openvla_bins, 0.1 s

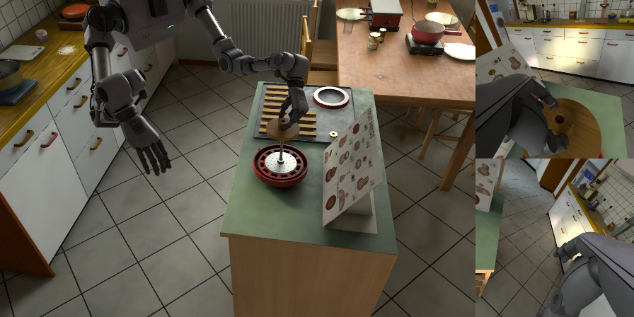R -248 -3 1121, 3 74 67, 71 46 -53, 96, tips 15 -12 123, 26 105 124, 5 106 125, -16 106 122, -40 102 103. L 176 -133 1437, -43 79 44, -49 -61 62, 20, tips 15 -22 124, 22 -69 126, 5 -45 63, -12 -43 56, -28 -40 51. Base. Camera 1929, -3 -74 -67

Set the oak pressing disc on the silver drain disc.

128 128 128 128 128 128 255 128 128 128 128 128 128 128 128 128 128 128 128 128 128 128 128 129 129 128 128 128 12 128 128 128 128 128 128 128 128 128 128 128 128 128 128 128 128 128 128
